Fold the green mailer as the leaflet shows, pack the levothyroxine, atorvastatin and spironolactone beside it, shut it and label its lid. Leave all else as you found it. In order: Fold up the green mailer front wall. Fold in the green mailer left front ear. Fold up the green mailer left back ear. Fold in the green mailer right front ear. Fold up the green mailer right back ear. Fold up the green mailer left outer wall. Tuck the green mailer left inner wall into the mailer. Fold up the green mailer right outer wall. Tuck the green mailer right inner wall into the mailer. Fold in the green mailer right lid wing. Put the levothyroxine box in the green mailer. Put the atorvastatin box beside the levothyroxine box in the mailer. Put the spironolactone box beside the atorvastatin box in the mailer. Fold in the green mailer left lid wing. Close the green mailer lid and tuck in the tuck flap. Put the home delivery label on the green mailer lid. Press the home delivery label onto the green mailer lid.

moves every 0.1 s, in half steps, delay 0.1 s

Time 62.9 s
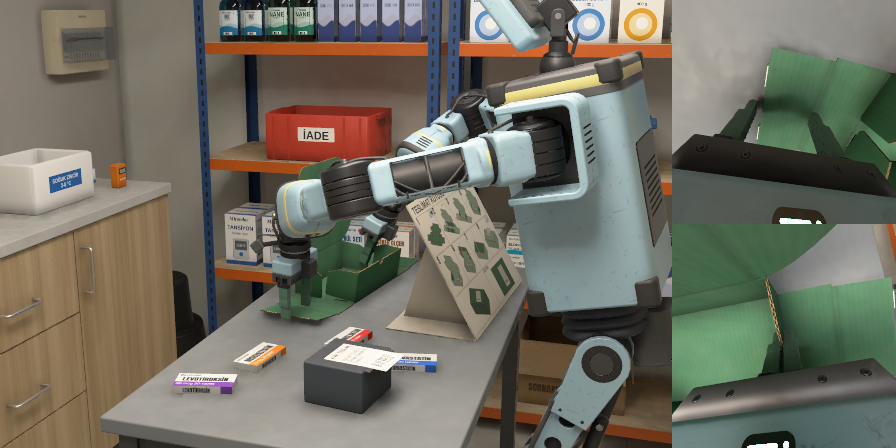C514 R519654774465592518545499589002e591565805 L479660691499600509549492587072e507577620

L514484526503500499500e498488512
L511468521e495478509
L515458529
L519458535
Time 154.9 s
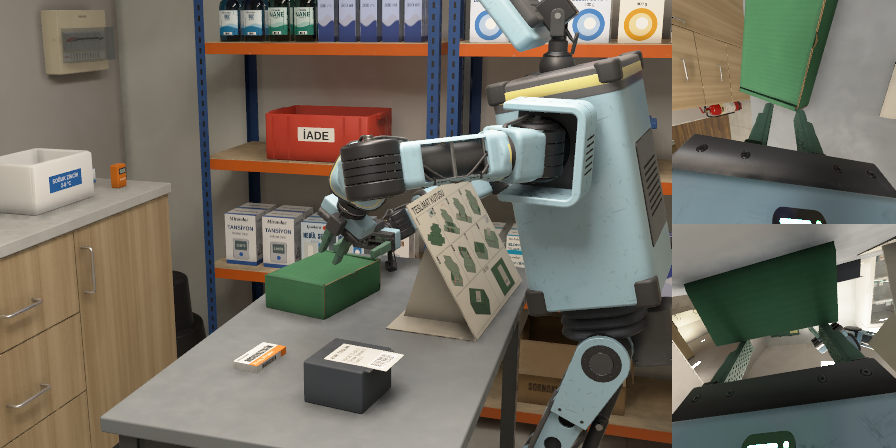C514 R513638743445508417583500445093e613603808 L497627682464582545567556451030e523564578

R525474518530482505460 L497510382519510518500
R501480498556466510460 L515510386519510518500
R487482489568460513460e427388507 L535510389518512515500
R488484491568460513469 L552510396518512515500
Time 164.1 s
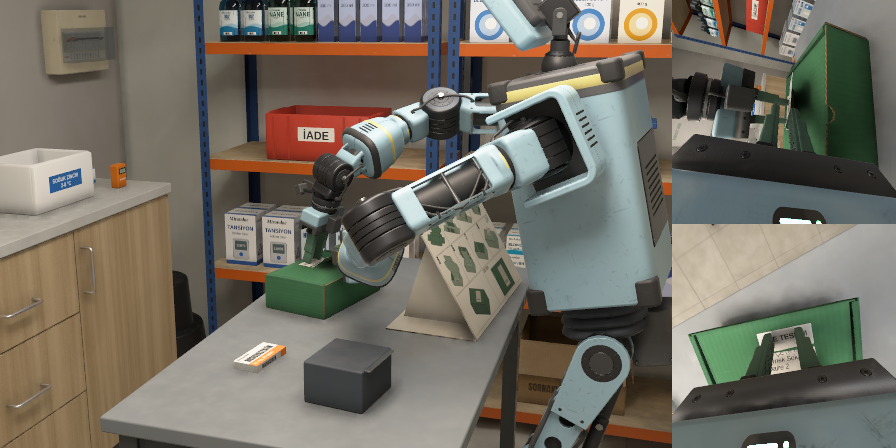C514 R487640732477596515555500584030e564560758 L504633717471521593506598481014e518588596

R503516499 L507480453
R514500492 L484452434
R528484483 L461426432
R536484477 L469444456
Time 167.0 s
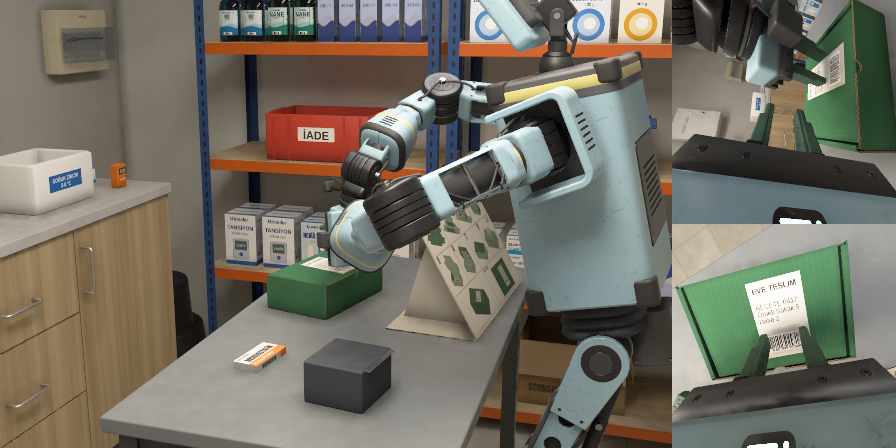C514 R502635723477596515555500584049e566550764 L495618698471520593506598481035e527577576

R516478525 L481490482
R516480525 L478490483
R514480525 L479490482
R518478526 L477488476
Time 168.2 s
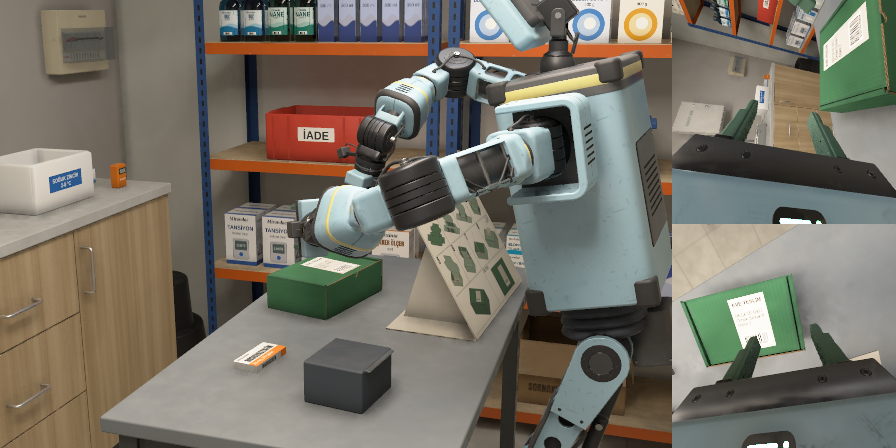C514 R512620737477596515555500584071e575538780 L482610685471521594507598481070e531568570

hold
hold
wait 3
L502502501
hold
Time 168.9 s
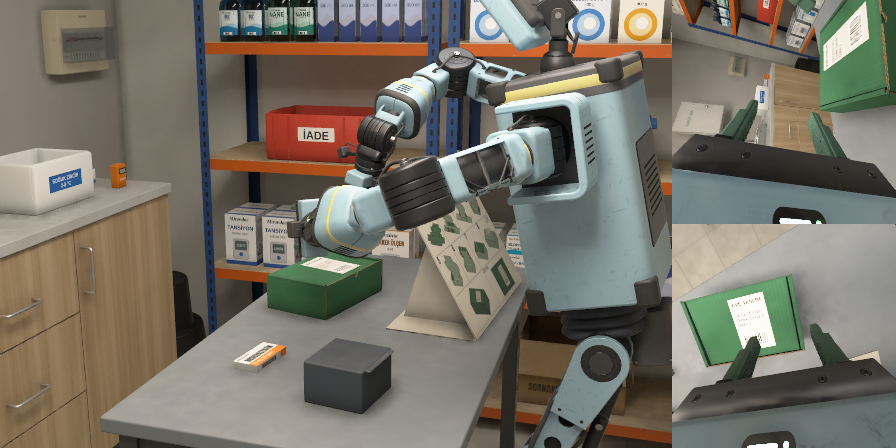C514 R512620737477596515555500584071e575538780 L482610685471520594506598481070e531568570

hold
hold
hold
hold
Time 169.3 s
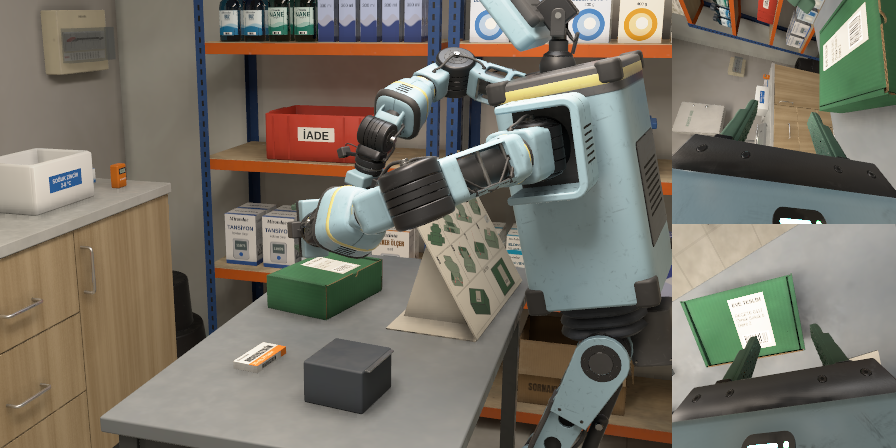C514 R512620737477596515555500584071e575538780 L482610685471520594506598481070e531568570

hold
hold
hold
hold
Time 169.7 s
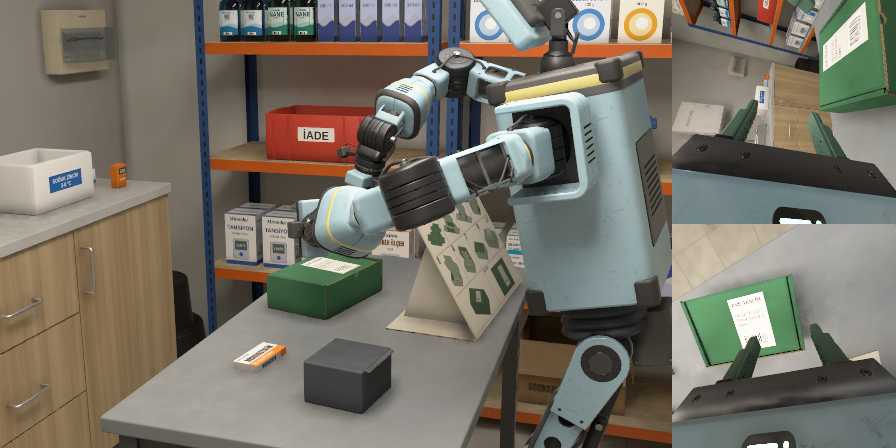C514 R512620737477596515555500584071e575538780 L482610685471521594506598481070e531568570

done
